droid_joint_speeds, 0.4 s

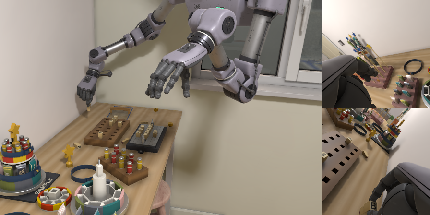R joints -14 51 74 99 -47 -81, 340 -541 107, 9 -1 -100, 75 66 7, 3, tips 14 33 124, 21 58 125, 5 44 70, -11 40 62, -27 38 56. L joints 3 -4 138 -3 -94 -3, 439 259 394, 17 0 -99, -99 0 -17, 96, tips 15 12 123, 26 -105 124, 5 -106 125, -16 -106 122, -40 -102 103. Torso joints 750. Base. Camera 905 868 620, -55 -76 -33, -82 57 5

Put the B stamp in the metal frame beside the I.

[-0.06, 0.06, 0.09, 0.03, 0.04, 0.06, 1.00, 0.000, 0.000, 0.000, 0.000, 0.000, 0.000, 0.000, 0.000, -0.006, 0.000, 0.003, -0.006, 0.000, 0.000, -0.007, 0.00, -0.01, 0.00, 0.00, 0.00, 0.00, 0.00, 0.000, 0.000, 0.000, 0.000, 0.000, 0.000, 0.000, 0.000, 0.000, 0.000, 0.000, 0.000, 0.000, 0.000, 0.000, 0.000, 0.000, 0.000, 0.000]
